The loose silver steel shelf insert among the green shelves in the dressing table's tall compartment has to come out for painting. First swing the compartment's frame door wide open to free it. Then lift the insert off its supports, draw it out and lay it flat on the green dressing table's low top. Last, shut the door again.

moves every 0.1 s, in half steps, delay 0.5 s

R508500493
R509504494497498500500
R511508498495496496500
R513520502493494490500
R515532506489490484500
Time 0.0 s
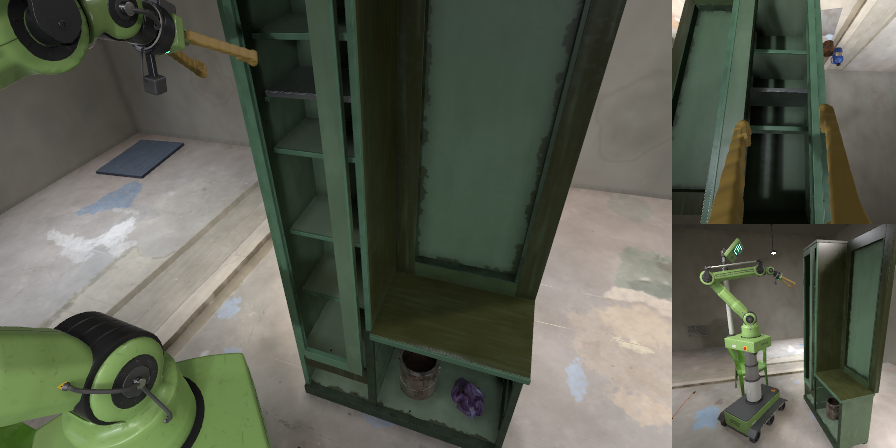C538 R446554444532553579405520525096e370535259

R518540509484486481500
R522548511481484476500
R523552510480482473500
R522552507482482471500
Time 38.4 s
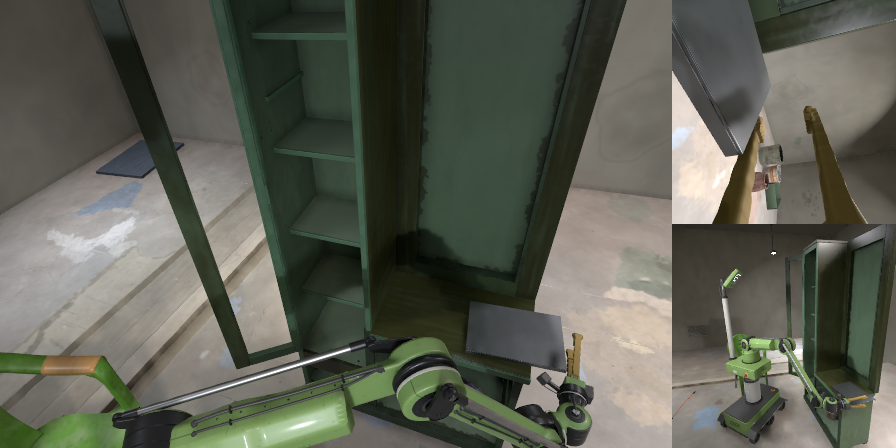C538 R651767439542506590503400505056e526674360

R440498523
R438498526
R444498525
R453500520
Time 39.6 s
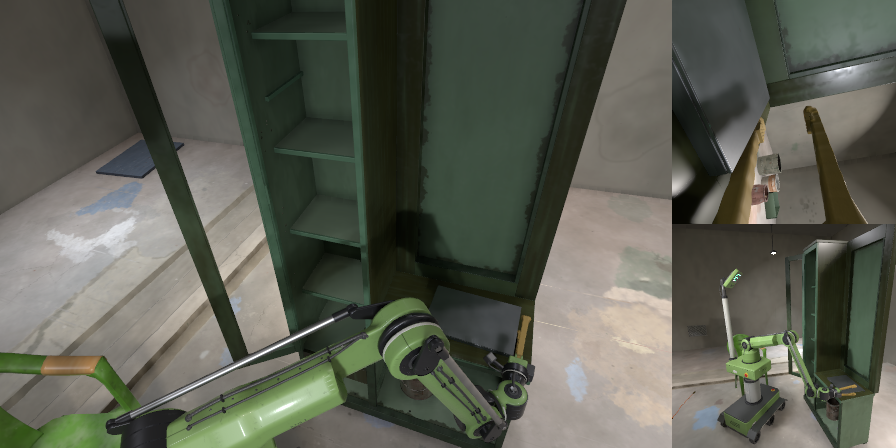C538 R621766456543502590501400502056e519661373

R505486496
R503494500
hold
hold
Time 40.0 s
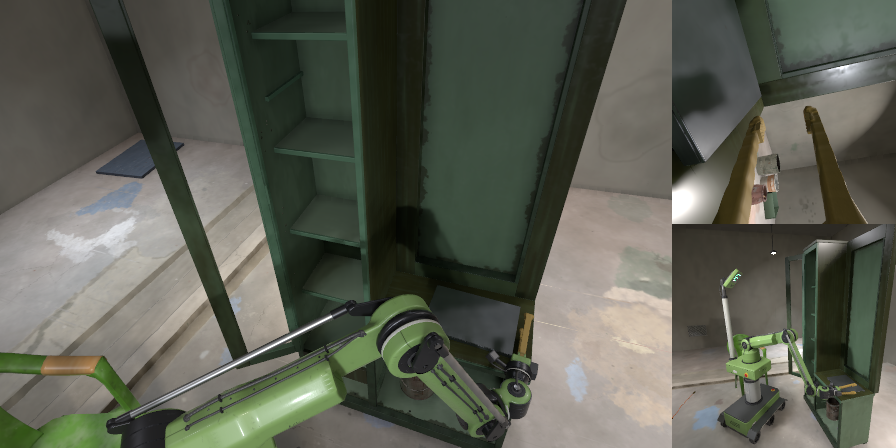C538 R623760453543502590501400502056e519656370

hold
hold
R499500502
R498500503
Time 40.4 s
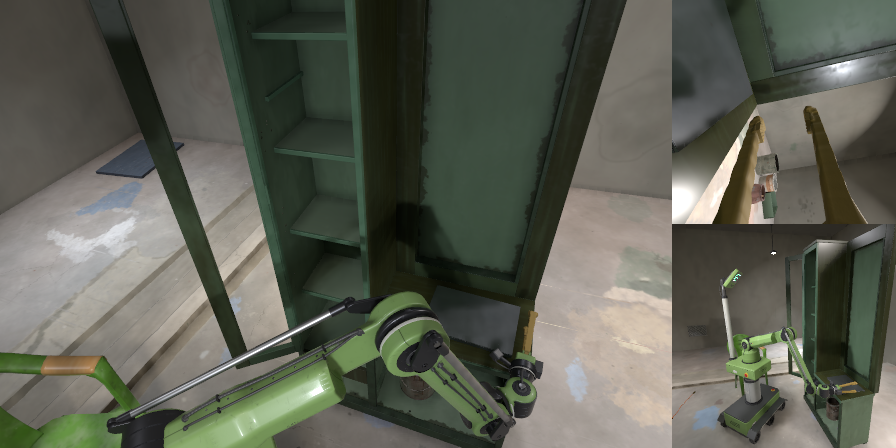C538 R624757452543502590501400502056e519655370

R498500503
R498500503
hold
hold
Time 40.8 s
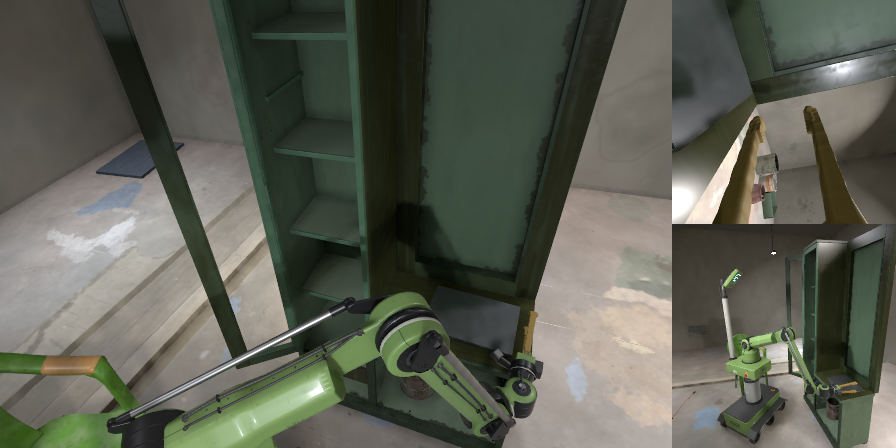C538 R624757452543502590501400502056e519655370

R492492501500500500494
R480482503500500500488
R464464505501502498500
R448450506503502500483
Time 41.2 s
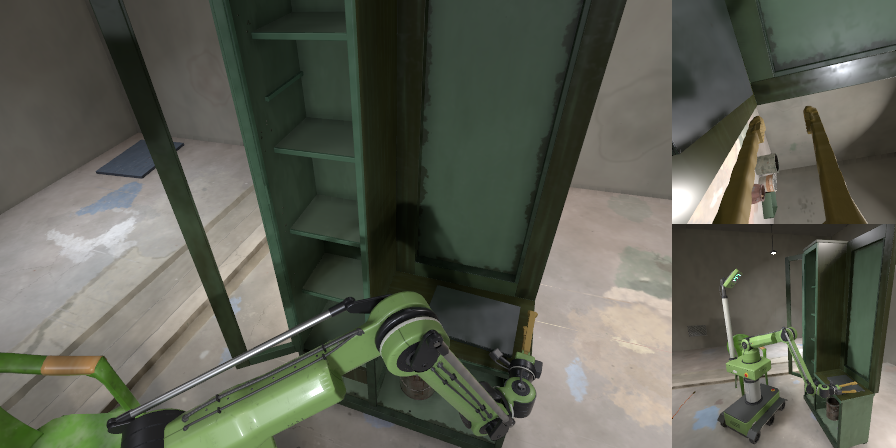C538 R624758453543502590501400502056e518655370

R432438507502502501500
R426430505500504500492
R420426507501504498500
R421430506501504498493
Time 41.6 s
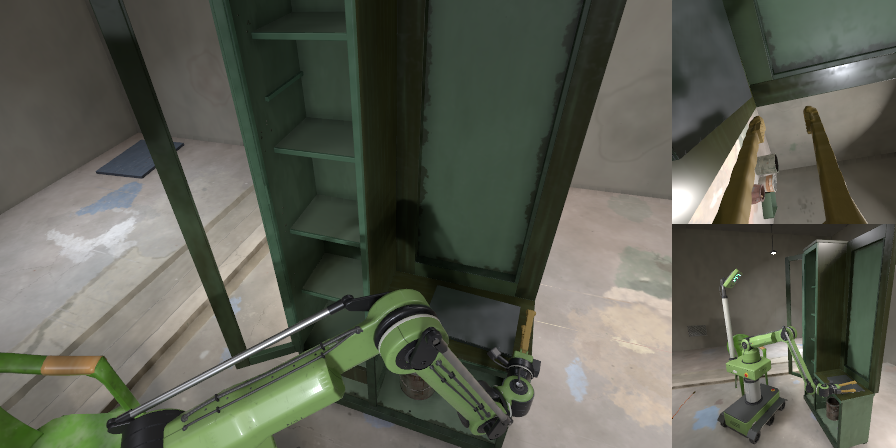C538 R621755453543502590501400501052e516650371

R419428505500506500500
R420430503502506501493
R420432503503506500500
R420434503501506498492
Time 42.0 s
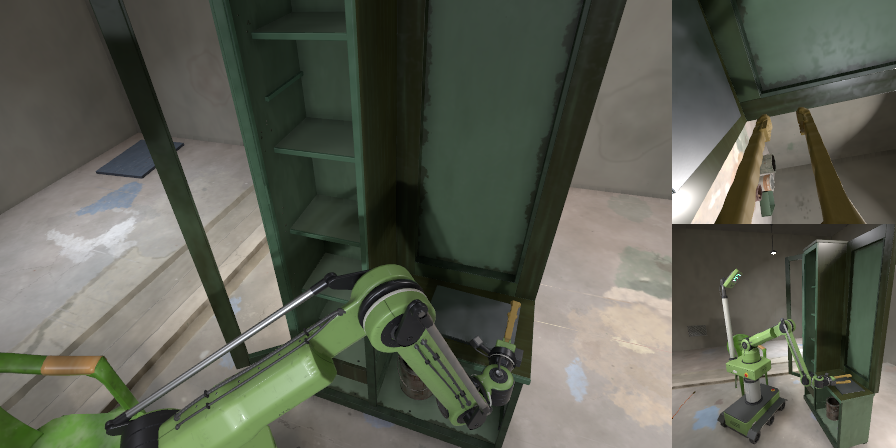C538 R608743454545501589501400501033e510636372

R418432503500506500500
R416434502500506500493
R417438501501508498500
R417438501503508500496
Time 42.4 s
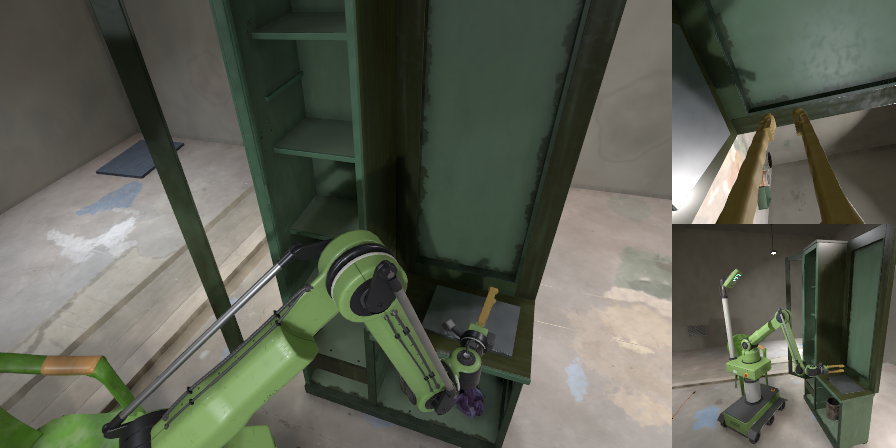C538 R588725455550500587501400500021e495614374

R416440499502508501500
R414442495500510500495
R414446491503510500500
R415448487503508500500
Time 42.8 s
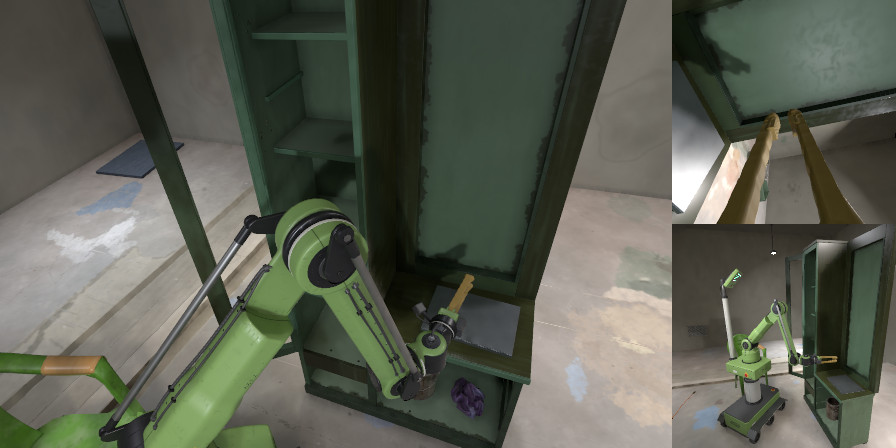C538 R570711455555501584501400500009e478599374

R415448477504506501500
R411450479504506501500
R404462498500506500500
R400466500500506500500
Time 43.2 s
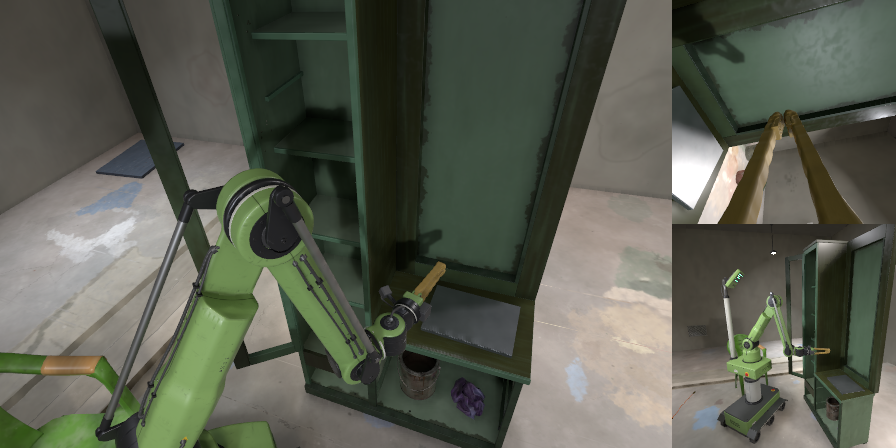C538 R552700457560501580501400501000e464588372

R402470497
R402472491503502500500
R398478499500502500500
R398480496
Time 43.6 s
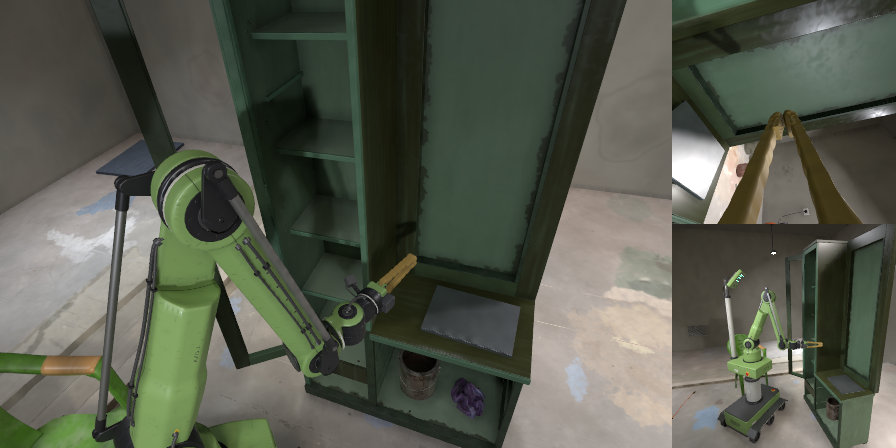C538 R532689454565500576501400499000e446578366

R397486498
R396488499
R398490499502496501500
R403492500
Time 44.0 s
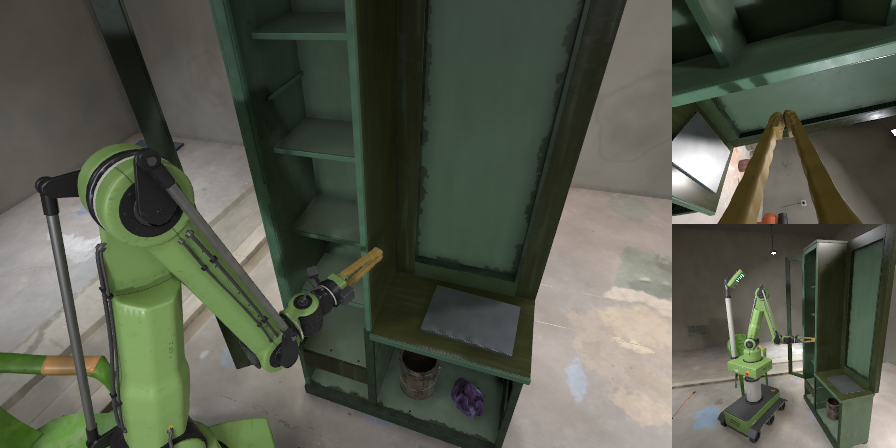C538 R507682455568501573502400499000e423570358

R406494499500496500500
R407496501499494502500
R410498500
R410498500499494502500
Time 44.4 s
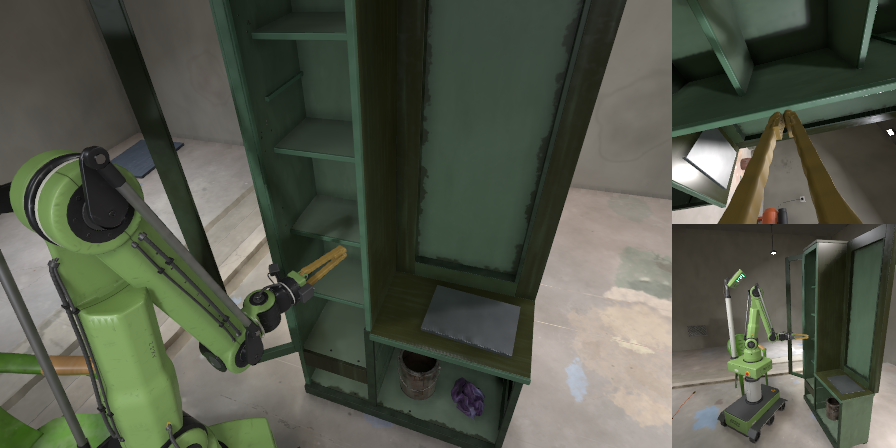C538 R483679455568501573502400499000e412568350

R414500505499494502500
R415502504498494503500
R414504505498494503500
R412502504498494503500
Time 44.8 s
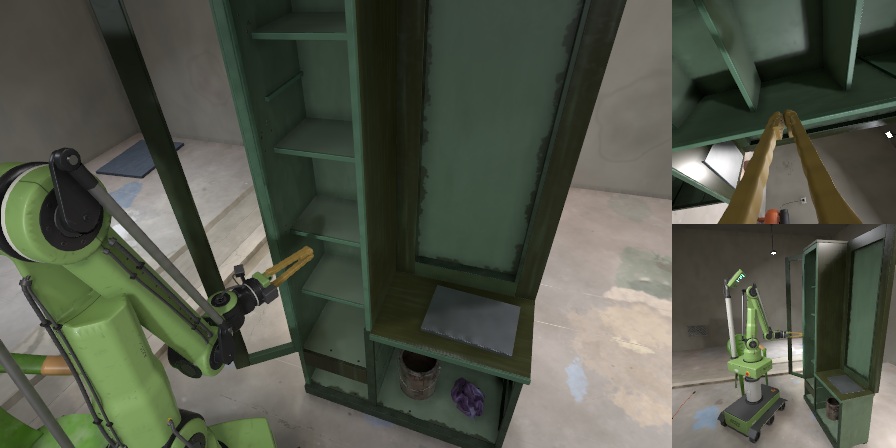C538 R462679455567501574503400499000e406567343

R412504507498496503500
R410504507496496505500
R407506511496496505500
R404506508496496505500
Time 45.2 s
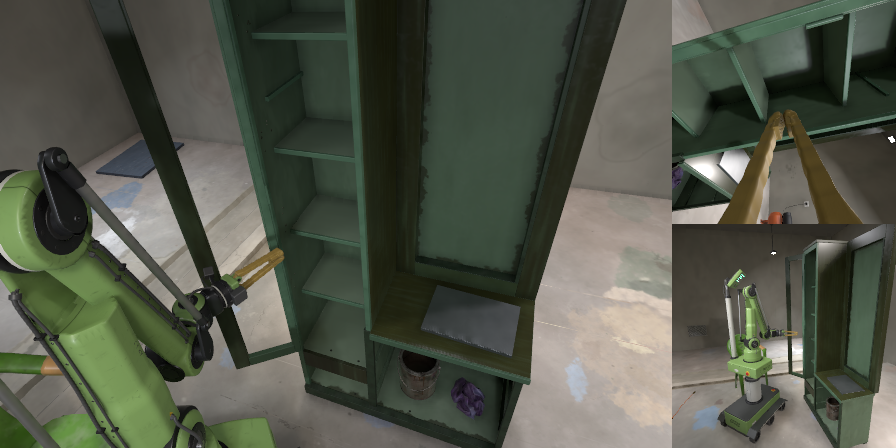C538 R442679455565503576504400501000e404566340

R397508511494498505500
R397508508494498505500
R394510511494498505500
R392512514494502505500
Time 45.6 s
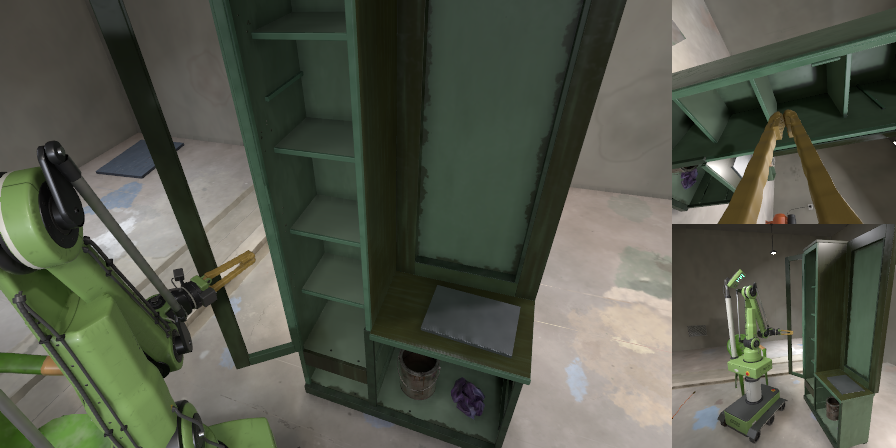C538 R423680456563506577507400503000e402567341

R395512517491504506500
R398514523490504507500
R405514534490508507500
R416518549488512509500
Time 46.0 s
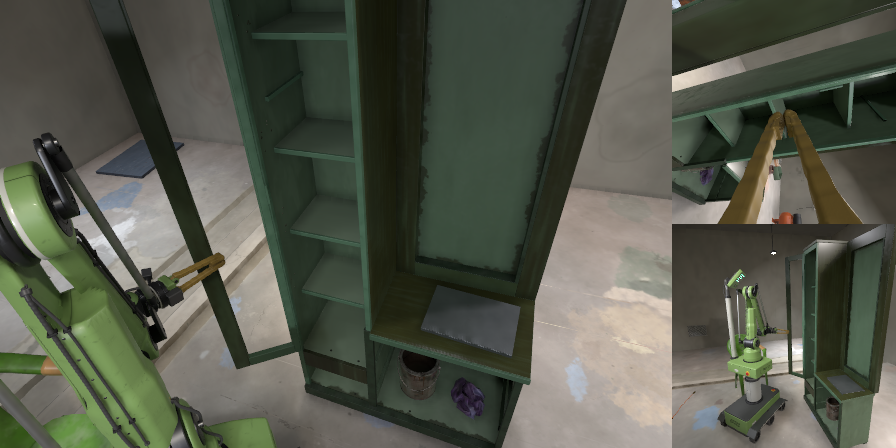C538 R403682457563511577510401506000e399567344

R439520565488514509500
R467520578488516509500
R497520585488518509500
R522520581491516508500
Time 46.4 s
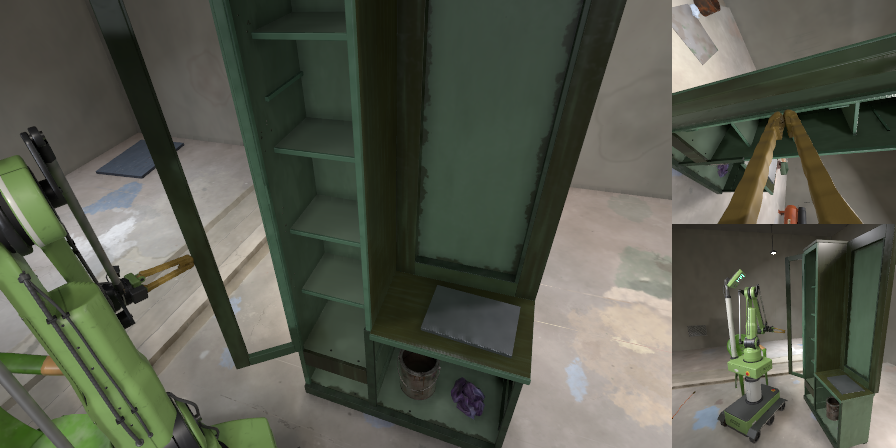C538 R378685461565519574515402512000e387569353

R539520571494510505500
R547518557498506503500
R547518540
R541516528
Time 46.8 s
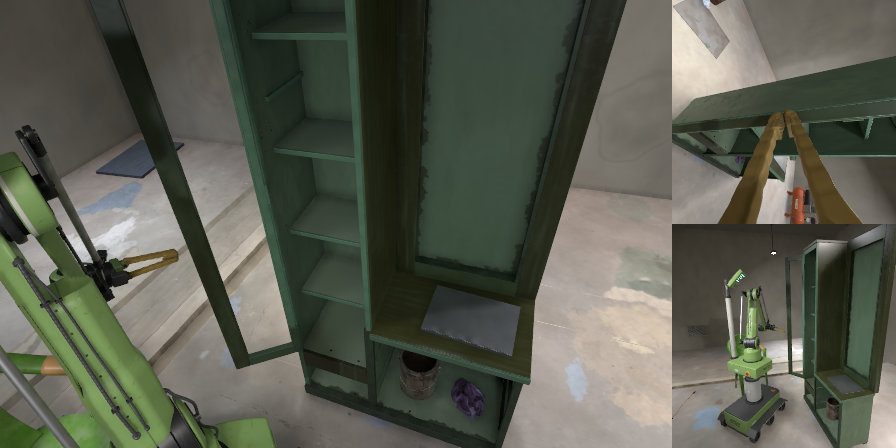C538 R367690476572529563523404518000e379573365

R528510519
R517504510
R506500502
hold
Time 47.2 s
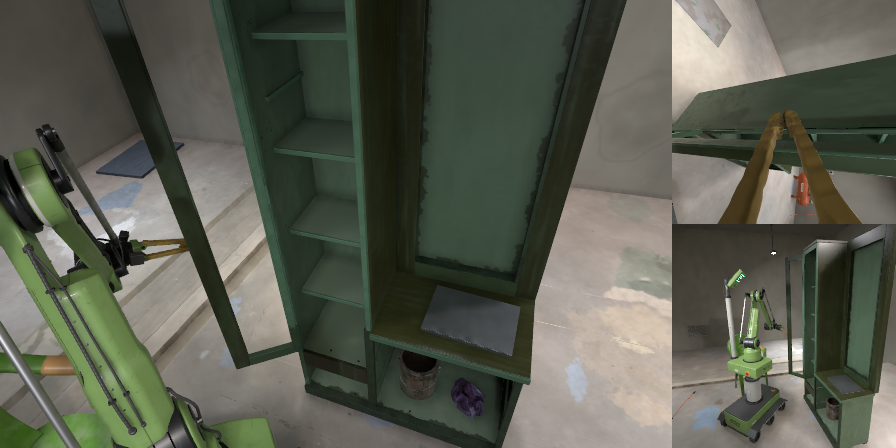C538 R374694490576534556528406520000e378576373

hold
hold
R501498498
hold
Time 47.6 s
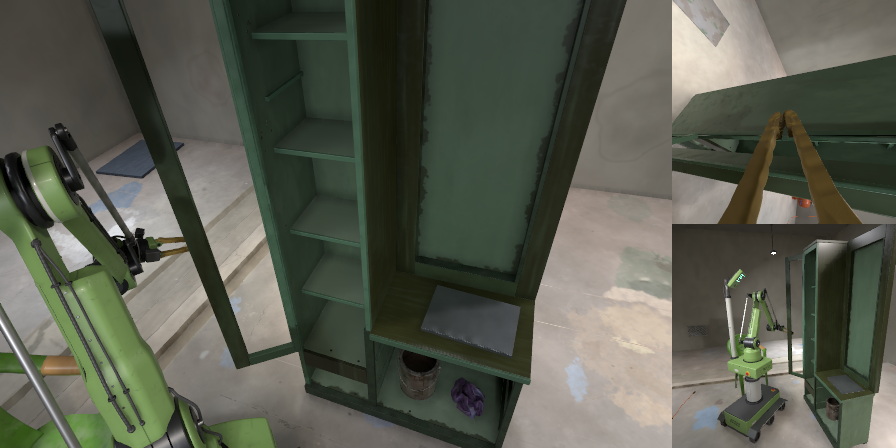C538 R381697495575534556528406520000e379577378

R502496497
hold
R501496496
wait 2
R501498498
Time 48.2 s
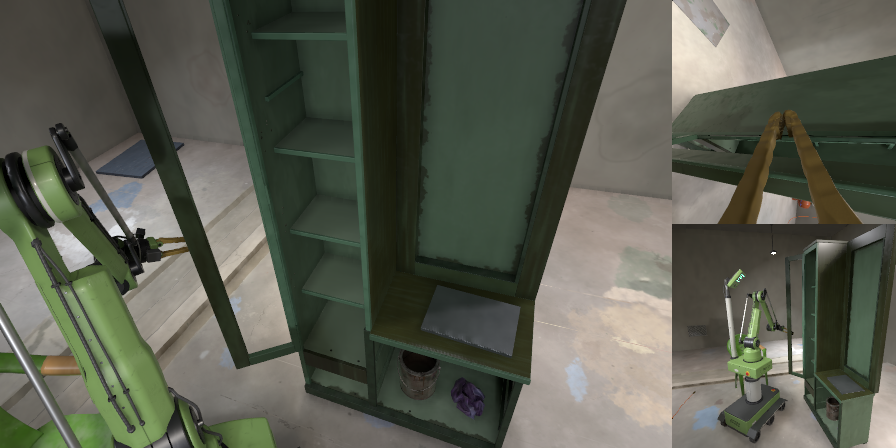C538 R381697495575534556528406520000e379577377

R503498492
R505498484
R506496465
R511496448
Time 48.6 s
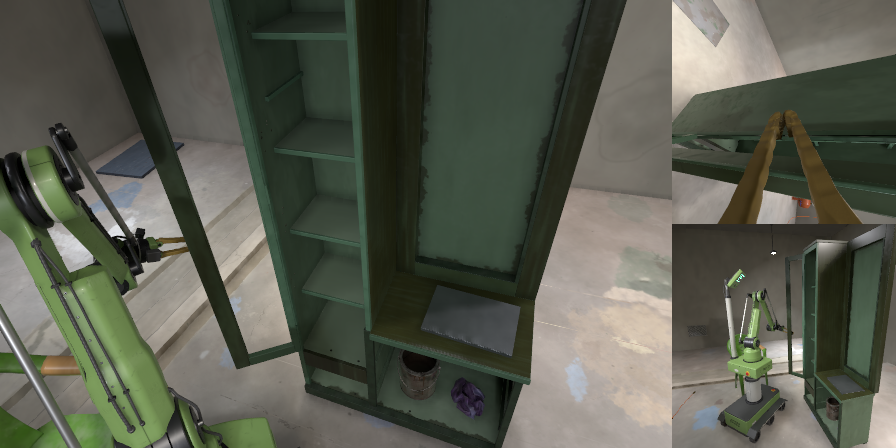C538 R381697495575534556528406520000e379577377

R515498429500502500500
R521498416
R528498409500504500500
R537498407
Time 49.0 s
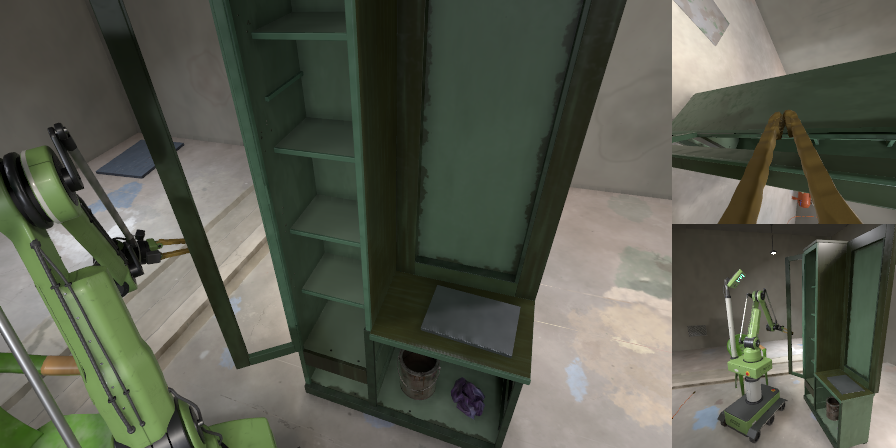C538 R382697491575534556528406520000e380576375

R544498411500504500500
R552496414
R557498420499504502500
R565498423499506502500
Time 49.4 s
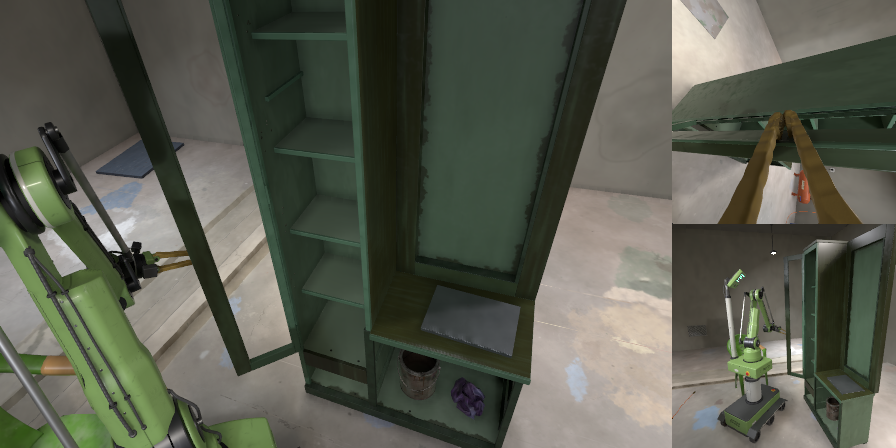C538 R386697474576534555528406519000e383572366

R570498430
R578496436498504499500
R583496442498506499500
R586498452
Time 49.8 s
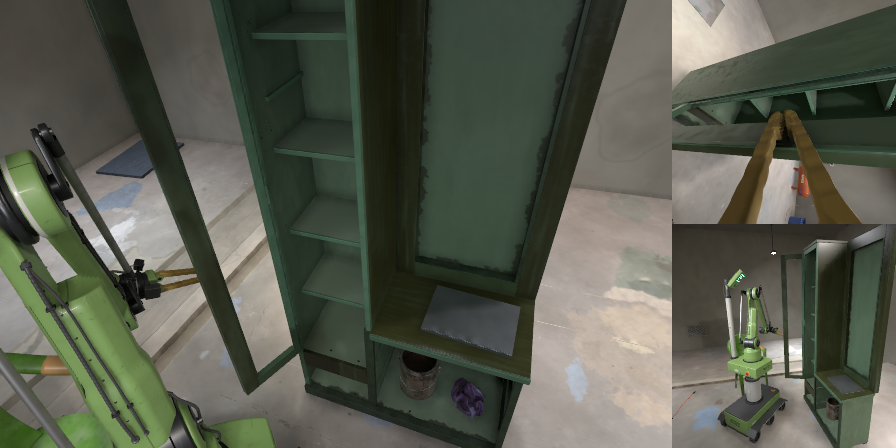C538 R397697455577534554529406519000e391569354

R590498460501504498500
R594496468503504500500
R590496480
R590496487500502500500
